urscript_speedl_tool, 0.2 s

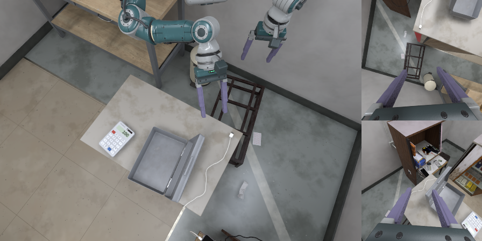R 89 590 253, 15 75 -64, -98 1 -22, 55. L 257 633 477, -5 100 -4, -99 -5 10, 80. Camera 1968, -2 94 35, 100 2 0

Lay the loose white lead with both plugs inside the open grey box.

speedl(in_tool([0.144, -0.159, 0.061, -0.08, 0.42, 0.00]), a=5) # right
rq_move(80) # right
speedl(in_tool([0.000, 0.000, 0.000, 0.00, 0.00, 0.00]), a=5) # left
rq_move(0) # left
